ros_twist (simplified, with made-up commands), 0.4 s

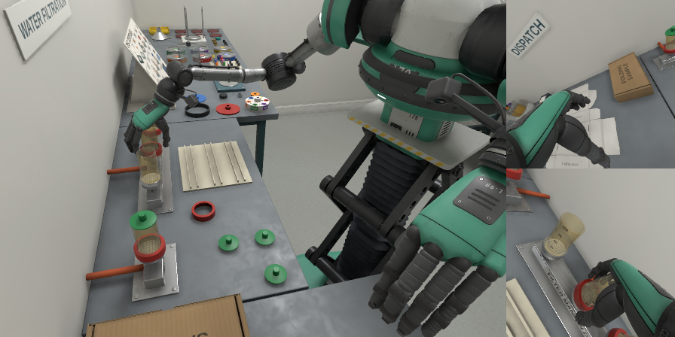R 509 -436 92, 2 -10 -100, 100 5 1, 67, tips 15 6 125, 21 88 125, 4 88 125, -12 88 122, -27 89 109. L 439 270 287, 1 0 -100, -100 0 -1, 96, tips 15 12 123, 21 -106 124, 4 -106 125, -13 -107 122, -28 -104 102. Camera 714 330 585, -48 -64 -60, -82 57 3

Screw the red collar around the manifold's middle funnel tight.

right_twist: {linear: {x: -0.006, y: -0.007, z: -0.001}, angular: {x: 0.01, y: 0.00, z: 2.03}}
right_gripper: {position: 0.067}
right_thumb: {thumb_x: 0.000, thumb_y: 0.000, thumb_z: 0.000}
right_index: {index_x: 0.000, index_y: 0.000, index_z: 0.000}
right_middle: {middle_x: 0.000, middle_y: 0.000, middle_z: 0.000}
right_ring: {ring_x: 0.000, ring_y: 0.000, ring_z: 0.000}
right_little: {little_x: 0.000, little_y: 0.000, little_z: 0.000}
left_twist: {linear: {x: 0.000, y: 0.000, z: 0.000}, angular: {x: 0.00, y: 0.00, z: 0.00}}
left_gripper: {position: 0.096}
left_thumb: {thumb_x: 0.000, thumb_y: 0.000, thumb_z: 0.000}
left_index: {index_x: 0.000, index_y: 0.000, index_z: 0.000}
left_middle: {middle_x: 0.000, middle_y: 0.000, middle_z: 0.000}
left_ring: {ring_x: 0.000, ring_y: 0.000, ring_z: 0.000}
left_little: {little_x: 0.000, little_y: 0.000, little_z: 0.000}
